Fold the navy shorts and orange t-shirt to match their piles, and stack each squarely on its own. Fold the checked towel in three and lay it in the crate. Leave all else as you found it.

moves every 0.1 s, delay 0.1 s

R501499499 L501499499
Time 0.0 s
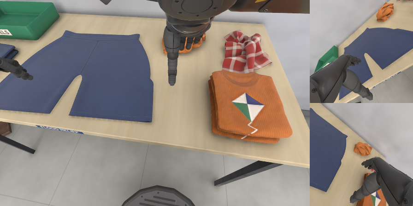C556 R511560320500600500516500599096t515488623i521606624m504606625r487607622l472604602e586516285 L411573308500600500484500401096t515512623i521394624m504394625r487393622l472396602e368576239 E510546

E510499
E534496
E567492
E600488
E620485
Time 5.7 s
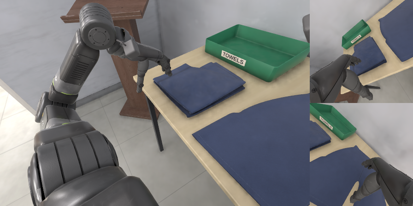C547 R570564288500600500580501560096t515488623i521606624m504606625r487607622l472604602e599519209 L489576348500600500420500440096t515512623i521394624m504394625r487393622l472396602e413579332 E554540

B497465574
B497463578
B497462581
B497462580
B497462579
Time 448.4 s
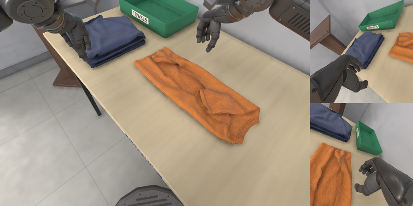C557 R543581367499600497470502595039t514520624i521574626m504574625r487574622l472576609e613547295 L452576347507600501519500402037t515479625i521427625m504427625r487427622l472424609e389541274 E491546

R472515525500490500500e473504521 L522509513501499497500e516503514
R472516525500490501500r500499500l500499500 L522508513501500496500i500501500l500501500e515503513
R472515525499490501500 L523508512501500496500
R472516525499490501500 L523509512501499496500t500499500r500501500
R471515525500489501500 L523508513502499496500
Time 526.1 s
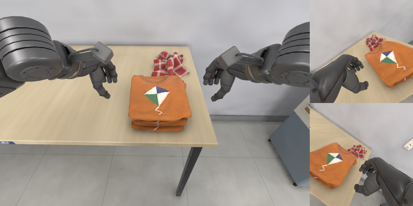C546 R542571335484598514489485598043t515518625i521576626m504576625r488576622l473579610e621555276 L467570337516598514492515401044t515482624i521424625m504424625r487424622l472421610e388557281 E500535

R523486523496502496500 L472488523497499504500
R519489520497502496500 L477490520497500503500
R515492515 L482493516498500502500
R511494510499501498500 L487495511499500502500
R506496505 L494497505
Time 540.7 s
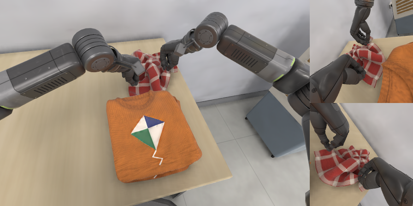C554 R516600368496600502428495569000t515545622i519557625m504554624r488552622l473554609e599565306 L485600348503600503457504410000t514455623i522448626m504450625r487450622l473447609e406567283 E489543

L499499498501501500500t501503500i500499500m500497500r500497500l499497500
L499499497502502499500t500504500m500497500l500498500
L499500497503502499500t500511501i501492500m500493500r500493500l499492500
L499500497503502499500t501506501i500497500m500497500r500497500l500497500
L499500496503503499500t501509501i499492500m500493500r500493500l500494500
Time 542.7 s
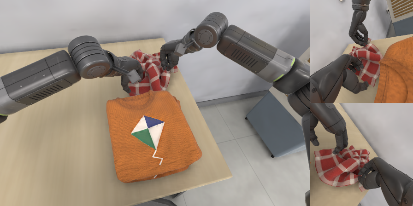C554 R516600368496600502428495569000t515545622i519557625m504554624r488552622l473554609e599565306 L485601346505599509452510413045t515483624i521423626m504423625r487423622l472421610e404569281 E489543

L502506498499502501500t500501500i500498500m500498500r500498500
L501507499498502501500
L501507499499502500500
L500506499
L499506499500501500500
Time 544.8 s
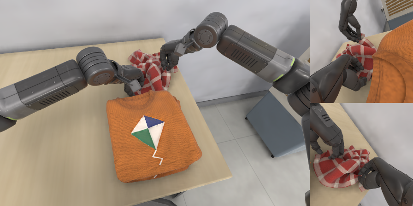C554 R516600369496600502428495569000t515545622i519557625m504554624r488552622l473554609e599565306 L486609346503600506448507415024t516468622i521432624m504427624r487429622l472427610e405573281 E489543

Lt499504502
Lt499505502i500499501m500501501r500503500l500503500
Lt499505502i500499501m500500501r500501500l500501500
Lt499507502i500498501m500499501r500498500l500498500
Lt499509501i500497500m500498500r500495500l500495500
Lt499509501r500494500l500494500
Lt499510501
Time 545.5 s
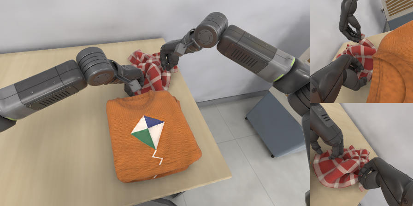C554 R516600369496600503428495569000t515545622i519557625m504554624r488552622l473554609e599565306 L486609346504600506448507415026t516471623i521430625m504429625r487431622l472429610e405573281 E489543

Lt500509501
Lt500502501r500504500l500504500
Lt500495500i500502500m500502500r500506500l500505500
Lt501490498i500505499m500503499r500505500
Lt501489498i500506499m500503499
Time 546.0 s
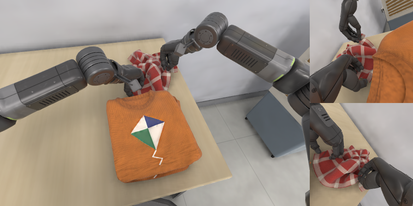C554 R516600369496600502428495569000t515545622i519557625m504554624r488552622l473554609e599565306 L486609346504600506448507415030t515474624i521429625m504428625r487432622l472429610e405573281 E489543

Lt501489497i500506499m500503499r500501500l500502500
Lt500492499m500503500r500501500
Lt500493498i500504499m500504499r500502500l500502500
Lt500492498i500505499m500504500r500503500l500503500
Lt501492497i500506499m500505499r500503500l501503500
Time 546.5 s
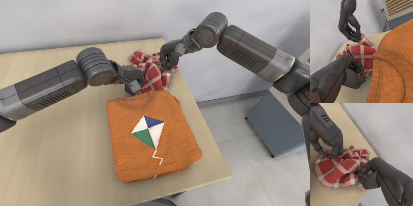C554 R516600368496600502428495569000t515545622i519557625m504554624r488552622l473554609e599565306 L486610346503600506448507415008t516459620i521438623m504434624r487435622l472432610e405573281 E489543

Lr500503500l501503500
Lt501493498i500505499m500504499r500503500l500503500
Lt501493498i500505499m500503500
Lt501490496i500507498m500504499r500502500l500502500
Lt501488495i500509497m500504499r500502500l500502500
Lt501487494i499511497m500505499r500503500l500503500
Lt501485493i499512496
Lt501485493i499513496m500504499
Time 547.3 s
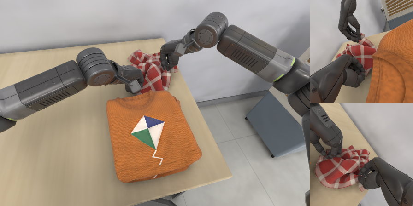C554 R516600368496600502428495569000t515545622i519557625m504554624r488552622l473554609e599565306 L486610346504600506448507415000t517454620i521440624m504441623r487441622l472439610e405573280 E489543

Lt502483492m500505499r500502500l500502500
Li500514496
Lt502482491i500515495r500502500l500502500
Lm500505498r500502500
Lt502481491i499516494m500506498l501502500
hold
Lr500501500
Lt502480490i499517494r500502500l500501500
hold
Lm501506498
Li498518493m501506497l500501500
Lm501507497
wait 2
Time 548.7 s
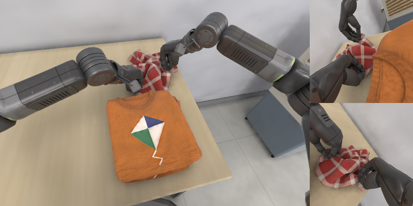C554 R516600369496600502428495569000t515545622i519557625m504554624r488552622l473554609e599565306 L486609346504600506448507415000t516453621i520440625m504443624r487446622l473444610e405573281 E489543

hold
R500497500 L499497500
R500495501500500501500 L499493501
R501493502500501502500 L499488502
R502492502500501502500 L499485502
R502491501500501502500 L499483503500499500500
R502490500500502502500 L498483504500498499500
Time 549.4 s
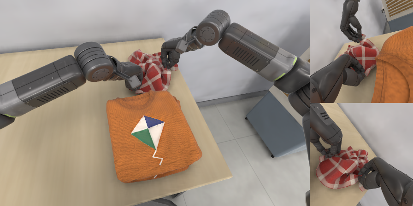C554 R517598370493600502429494570000t515545622i519557625m504554624r488552622l473554609e599565306 L486606347504600506448507415000t516453621i520440625m504444624r487446622l473444610e405571281 E489543

R501490500 L497484504500497498500
R501490500501503501500 L496485504500496498500
R501491500500503501500 L495485504500495498500
R501490500500503501500 L495485504500495498500e499491502
R501490500500502501500 L495485505501495498500
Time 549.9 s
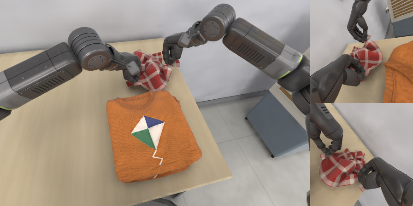C554 R518593370491600503432492573000t515545622i519557625m504554624r488552622l473554609e600564306 L484598350506600506453508412000t516453621i520440625m504444624r487446622l473444610e406568282 E489543

R501490499500502501500 L494486505501495498500
R501490499500502501500 L493486505500495498500
R501490499501502501500 L493486505500495498500
R501491499501502501500 L493487504500496499500
R500492499500502501500 L494489503500496499500
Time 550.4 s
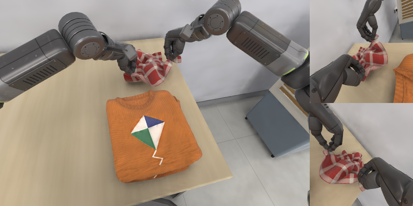C554 R519589370489599503435490575000t515545622i519557625m504554624r488552622l473554609e601562305 L482591353509599507462510408000t516453621i520440625m504444624r487446622l473444610e405564283 E489543

R500494499 L495492503500497499500
R499495499500501500500 L496495502500498499500
hold
L499498499
hold
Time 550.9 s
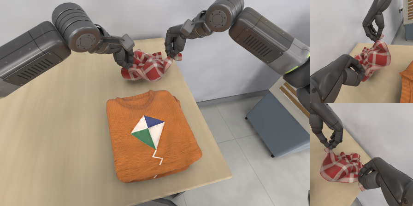C554 R519586371488599504437490577000t515545622i519557625m504554624r488552622l473554609e601561305 L479587355510599507466510406000t516453621i520440625m504444624r487446622l473444610e405563283 E489543

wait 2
R500493500501500500500 L498493501501499500500
R499485500502501501500 L497485503502498500500
R499476501503501502500 L496476506504497500500
R498471502504501502500 L495471507505496500500
R498468502505502502500e498487502 L494469508505495500500
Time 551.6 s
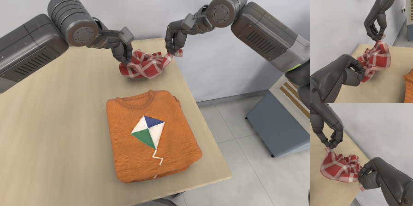C554 R519581371487599506438487577000t515545622i519557625m504554624r488552622l473554609e601560306 L479582356510599510468513406000t516453621i520440625m504444624r487446622l473444610e405560283 E489543

R498467502505502501500 L493468508504495500500
R498468501504501501500 L494468507505495500500
R498469501504501502500 L494469506505496500500
R498468501505501502500t504523488 L494468506505496500500e502483501
R498467501505502502500 L495467505505495500500e503481501
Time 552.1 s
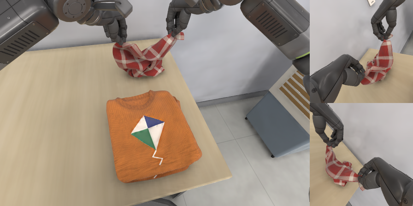C554 R518565373484598514440479577000t515545622i519557625m504554624r488552622l473554609e600554307 L476566361508598519476521405000t516453621i520440625m504444624r487446622l473444610e406553284 E489543

R498466500505502502500 L496466502505495500500
R499467499504501502500 L496467500505495500500
R499467498504501502500 L496467499505496499500
R498467498504502502500 L496467498504497499500
R498467497504502502500 L496466497504498500500
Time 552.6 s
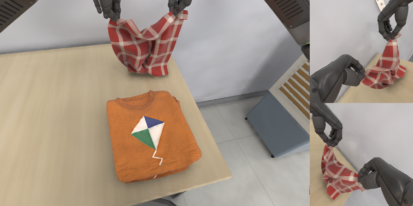C554 R517548374481596522443471577000t515545622i519557625m504554624r488552622l473554609e598548308 L473550363507596528484529406000t516453621i520440625m504444624r487446622l473444610e407544285 E489543

R498466497504501502500 L496466497505499500500
R498467498503501502500e495484501 L496467497505499499500
R498467498503502502500 L496467498504498499500e503481498
R497467498504502502500 L497467498504498500500
R498467497504502502500 L497466497505498500500
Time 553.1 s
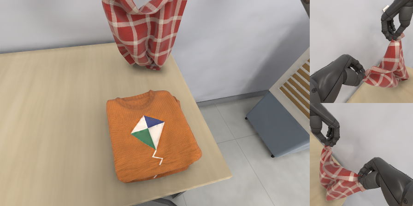C554 R516530374478593529447463577000t515545622i519557625m504554624r488552622l473554609e595538308 L472531363506593536488537408000t516453621i520440625m504444624r487446622l473444610e409533283 E489543

R498468497504502502500 L497467497504498499500
R497467498504501502500 L496466497504499499500
R497468498504501502500 L496467497504499499500
R497468497503502503500 L496467497505498500500
R497471497503502502500r500499500 L497469498504498500500
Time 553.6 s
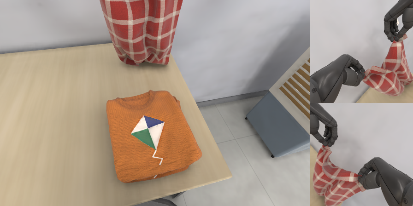C554 R515513374475590536451456575000t515545622i519557625m504554624r488552622l473554609e590531309 L470514362506590543491544410000t516453621i520440625m504444624r487446622l473444610e412526283 E489543

R498475497503501502500 L498473498504499499500
R498480498 L498480498503499499500
R499486499502501501500 L497487498502499500500
R498492499 L498492498
R499497498l500499500
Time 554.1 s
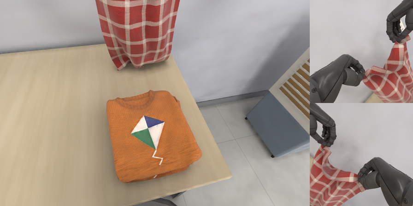C554 R515503373473588540453452575000t515545622i519557625m504554624r488551622l473554609e588527309 L469503362506588548493548413000t516453621i520440625m504444624r487446622l473444610e414522282 E489543

R499499498
L500499499
hold
E500498
E502482
